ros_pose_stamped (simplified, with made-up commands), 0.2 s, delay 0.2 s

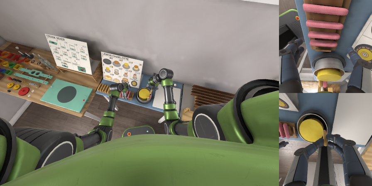R 462 -172 181, 1 -2 -100, -19 -98 2, 5, tips 0 -11 145, 12 10 147, -12 11 147. L 511 49 54, -7 -20 -98, 91 -42 2, 116, tips 0 67 145, 12 -66 147, -12 -66 147. Base. Camera 95 -9 933, 41 -6 -91, -14 -99 0
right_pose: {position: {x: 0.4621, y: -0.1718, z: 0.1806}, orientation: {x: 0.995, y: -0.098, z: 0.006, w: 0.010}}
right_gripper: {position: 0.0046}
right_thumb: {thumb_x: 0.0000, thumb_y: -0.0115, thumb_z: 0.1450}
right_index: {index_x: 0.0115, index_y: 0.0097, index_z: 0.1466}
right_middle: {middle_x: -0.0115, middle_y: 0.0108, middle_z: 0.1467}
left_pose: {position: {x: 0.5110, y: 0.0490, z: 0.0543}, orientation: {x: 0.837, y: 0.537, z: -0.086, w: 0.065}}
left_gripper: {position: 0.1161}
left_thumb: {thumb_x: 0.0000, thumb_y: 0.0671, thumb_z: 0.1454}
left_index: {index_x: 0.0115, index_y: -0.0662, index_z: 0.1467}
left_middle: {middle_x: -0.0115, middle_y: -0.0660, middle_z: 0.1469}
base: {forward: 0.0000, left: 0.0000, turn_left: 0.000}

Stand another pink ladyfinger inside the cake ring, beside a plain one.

right_pose: {position: {x: 0.4611, y: -0.1716, z: 0.1811}, orientation: {x: 0.995, y: -0.098, z: 0.006, w: 0.010}}
right_gripper: {position: 0.0000}
right_thumb: {thumb_x: 0.0000, thumb_y: -0.0033, thumb_z: 0.1418}
right_index: {index_x: 0.0115, index_y: 0.0025, index_z: 0.1435}
right_middle: {middle_x: -0.0115, middle_y: 0.0034, middle_z: 0.1436}
left_pose: {position: {x: 0.5098, y: 0.0500, z: 0.0539}, orientation: {x: 0.836, y: 0.539, z: -0.089, w: 0.057}}
left_gripper: {position: 0.1157}
left_thumb: {thumb_x: 0.0000, thumb_y: 0.0666, thumb_z: 0.1454}
left_index: {index_x: 0.0115, index_y: -0.0655, index_z: 0.1467}
left_middle: {middle_x: -0.0115, middle_y: -0.0657, middle_z: 0.1468}
base: {forward: 0.0000, left: -0.0001, turn_left: 0.000}
